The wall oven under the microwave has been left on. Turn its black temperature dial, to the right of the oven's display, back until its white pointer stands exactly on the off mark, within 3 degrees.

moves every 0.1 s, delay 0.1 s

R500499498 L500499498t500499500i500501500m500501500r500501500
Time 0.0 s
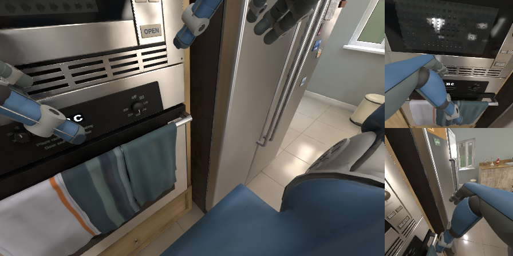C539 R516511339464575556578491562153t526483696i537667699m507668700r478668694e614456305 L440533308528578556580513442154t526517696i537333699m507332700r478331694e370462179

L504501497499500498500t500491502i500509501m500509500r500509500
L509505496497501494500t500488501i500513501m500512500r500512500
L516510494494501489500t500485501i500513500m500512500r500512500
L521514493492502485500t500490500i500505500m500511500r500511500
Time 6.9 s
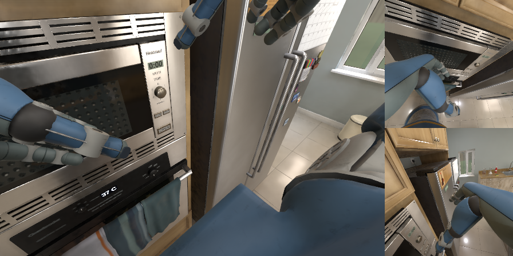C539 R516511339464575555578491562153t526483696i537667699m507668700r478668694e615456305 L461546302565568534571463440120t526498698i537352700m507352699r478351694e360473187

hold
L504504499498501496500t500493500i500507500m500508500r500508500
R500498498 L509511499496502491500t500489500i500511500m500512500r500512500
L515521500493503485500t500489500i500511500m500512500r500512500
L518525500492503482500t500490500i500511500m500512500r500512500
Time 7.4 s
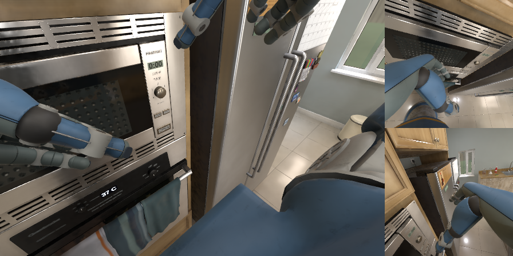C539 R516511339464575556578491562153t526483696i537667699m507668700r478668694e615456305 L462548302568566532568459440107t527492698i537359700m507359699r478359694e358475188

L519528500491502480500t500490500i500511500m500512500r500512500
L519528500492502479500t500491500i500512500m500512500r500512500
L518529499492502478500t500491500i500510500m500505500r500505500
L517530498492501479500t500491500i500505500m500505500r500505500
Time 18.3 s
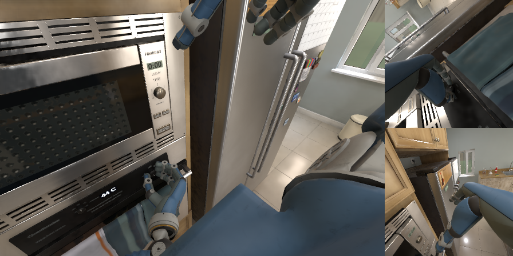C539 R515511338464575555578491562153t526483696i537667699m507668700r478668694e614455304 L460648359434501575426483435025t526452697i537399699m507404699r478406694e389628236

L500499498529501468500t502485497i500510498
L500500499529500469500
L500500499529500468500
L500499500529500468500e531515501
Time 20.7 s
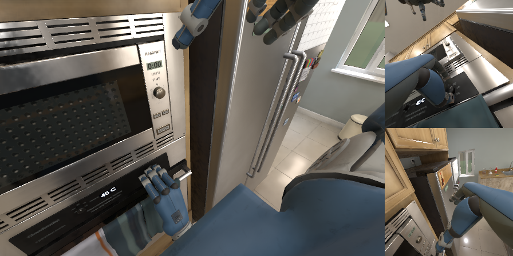C539 R515511338464575556578491562153t526483696i537667699m507668700r478668694e613455304 L461648358435500576503600502040t525459698i538392700m507395700r478396694e433646233

L498499498477500527500e449497488
L498499498474501532500
L499499498472501535500
L500499497471502536500
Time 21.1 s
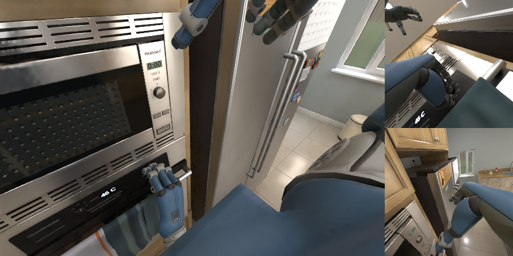C539 R515511338464575555578491562153t526483696i537667699m507668700r478668694e613455304 L461648358434502575472592473050t526463698i537387700m507387700r478386694e419646229

L500499497471502536500
L500498497472503535500e454485491
L500498498473503534500
L500498498474503532500
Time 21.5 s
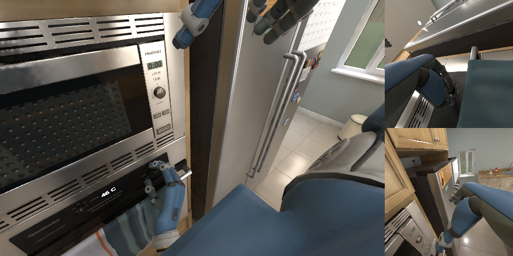C539 R515511338464575556578491562153t526483696i537667699m507668700r478668694e614455304 L461648358434501575438555444050t526463698i537387700m507387700r478386694e401642223

L500498498476502529500
L500497498480502524500
L501497498487502515500
hold
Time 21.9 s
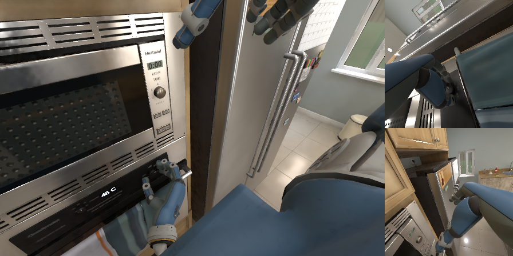C539 R515511338464575556578491562153t526483696i537667699m507668700r478668694e614455304 L461648358435500576425511435050t526463698i537387700m507387700r478386694e393637224

L500498498499500501500
hold
hold
L499499500t501496500i499504500m500503500r500502500
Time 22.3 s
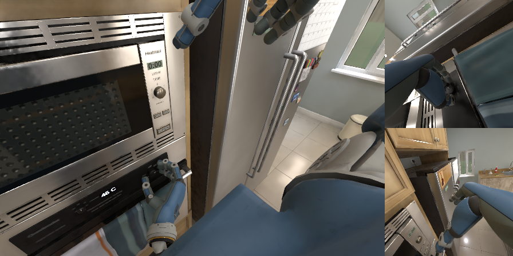C539 R515511338464575556578491562153t526483696i537667699m507668700r478668694e614455304 L461648358435500576424507435050t526463698i537387700m507387700r478386694e391636226

L498499501t501494500i499507500m500506500r500505500
Lt500494500i500507500
L498498500t500496500i500507500m500506500r500505500
Lt500496500i500507500m500506500r500505500
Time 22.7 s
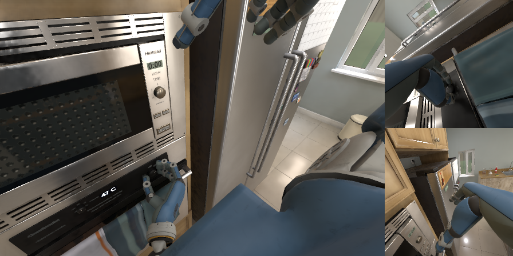C539 R515511338464575556578491562153t526483696i537667699m507668700r478668694e614455304 L461648359435500576424507435038t526457698i537394700m507393700r478391694e391636226

Lt500496500i500507500m500506500r500505500
Lt500496500i500502500m500506500r500505500
Lt500501500i500501499m500506500r500505500
Lm500506500r500505500
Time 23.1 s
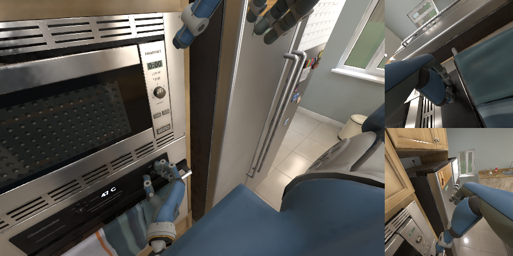C539 R515511338464575556578491562153t526483696i537667699m507668700r478668694e614455304 L460648359435500576424507435029t527454698i537398701m507401700r478398694e391636226

L500498499m500506499r500505500
Lt500493499i500506499m500502499r500507500
Lt501487497i500509498m501502498
Lt501482496i500511497m501503498
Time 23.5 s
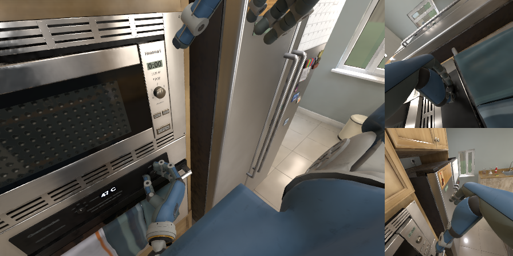C539 R515511338464575556578491562153t526483696i537667699m507668700r478668694e614455304 L460648359435500576424507435026t527454698i537400700m507404700r478405694e391636226

L499499498502500498500t501486496i500509497
L500499498508500491500t501486497m500504498
L500499499515500482500i499510497m500505498
L500499499522500475500t502485496i499511497
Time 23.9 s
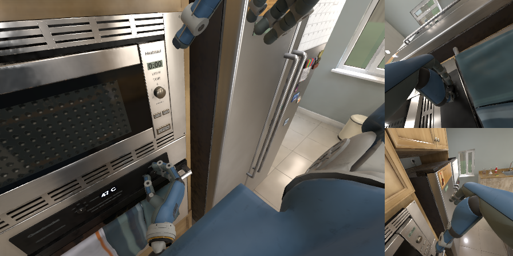C539 R515511338464575555578491562153t526483696i537667699m507668700r478668694e614455304 L460648359435500576425516436025t526452698i538400700m507404699r478407694e391636225

L500499499525500471500e526518489
L500499499527500469500
L500499499528499467500
L500499499530499466500
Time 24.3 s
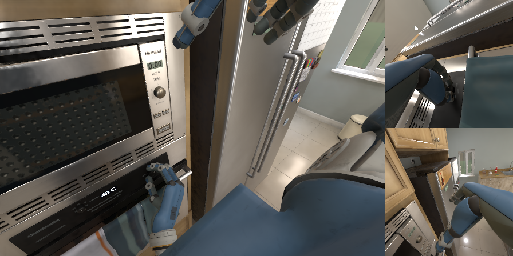C539 R515511338464575555578491562153t526483696i537667699m507668700r478668694e614455304 L460648359436501576439560448024t526452698i537400700m507404699r478407694e399642221

L501499499530499466500
L501498499528499467500
L501498499524499470500e556508514
L501498499520498474500
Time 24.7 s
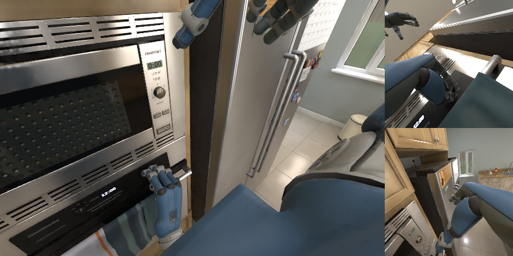C539 R515511338465575556578491562153t526483696i537667699m507668700r478668694e614455304 L460648359437499577472594478024t526452698i537400700m507404699r478407694e415646225

L501498499516498479500
L500498498513498483500t507484497
hold
L499498497503499495500t511484497i499508498
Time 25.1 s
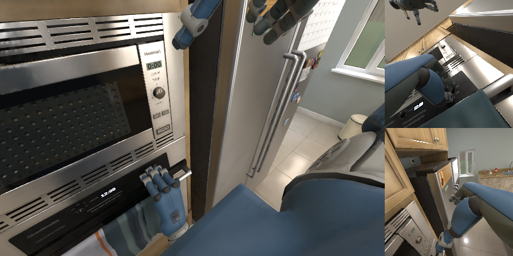C539 R515511338464575556578491562153t526483696i537667699m507668700r478668694e613455303 L460648359436499577496600498024t521452697i538402699m507402700r478407694e430648229

hold
hold
hold
L500498498t507489498i499507498m500504499
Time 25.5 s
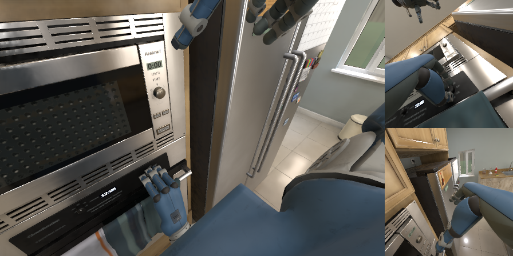C539 R515511338464575556578491562153t526483696i537667699m507668700r478668694e613455303 L460648359436500577498600499024t523452698i538401700m507404700r478407694e432648230

L501498497t502497499i500502499m500501499
Lt500501500i500499500m500499500r500499500
L501499497t500502500i500498500m500497500r500497500
L502499497t500503500i500497500m500496500r500496500
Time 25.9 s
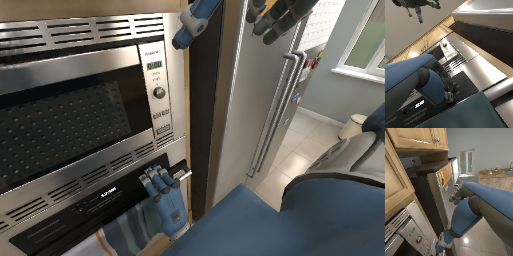C539 R515511338464575555578491562153t526483696i537667699m507668700r478668694e613455303 L461648358436500576499600499027t523454698i538400700m507403700r478407694e432648229

L503499496t500504500i500496500m500495500r500494500
L506498491t502511500i499488500m500486500r500482500
L511497485t503512500i499485500m500483500r500485500
L520495475i499489500m500488500r500485500
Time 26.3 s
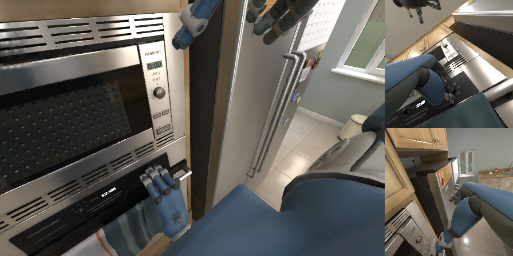C539 R515511338464575556578491562153t526483696i537667699m507668700r478668694e613455304 L462648358436500577499600499040t523460698i538393700m507395700r478397694e433648229

L527492466t502503500
L531490461
L529488463
L524488471
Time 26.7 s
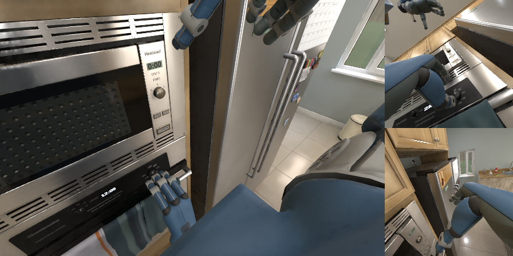C539 R515511338464575555578491562153t526483696i537667699m507668700r478668694e613455304 L471646346436501577499600498059t526468698i537382700m507383700r478382694e434651224

L516490479
L508494489
L503497495
hold
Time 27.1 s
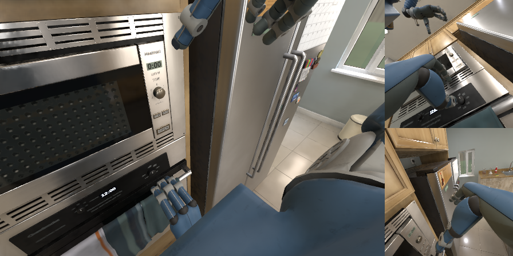C539 R515511338464575555578491562153t526483696i537667699m507668700r478668694e613455304 L477643339436501576499600498059t526468698i537382700m507383700r478382694e436652220

hold
hold
hold
hold
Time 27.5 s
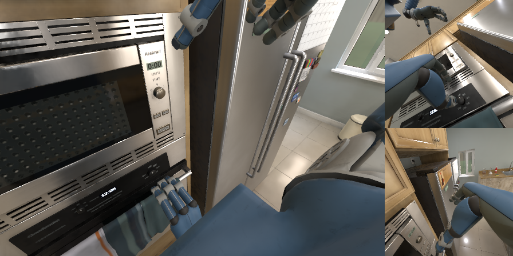C539 R515511338464575556578491562153t526483696i537667699m507668700r478668694e613455304 L477643339436500576499600499059t526468698i537382700m507383700r478382694e436652220

hold
hold
hold
hold
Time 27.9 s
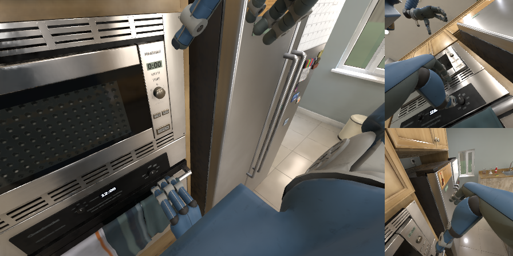C539 R515511338464575556578491562153t526483696i537667699m507668700r478668694e613455304 L477643339436500576499600499059t526468698i537382700m507383700r478382694e436652220

L500498498
hold
hold
hold
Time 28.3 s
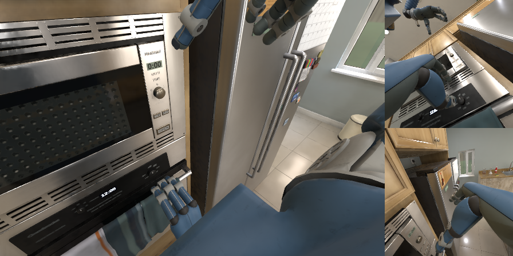C539 R515511338464575556578491562153t526483696i537667699m507668700r478668694e613455304 L477643339436500576499600499059t526468698i537382700m507383700r478382694e436652220

done
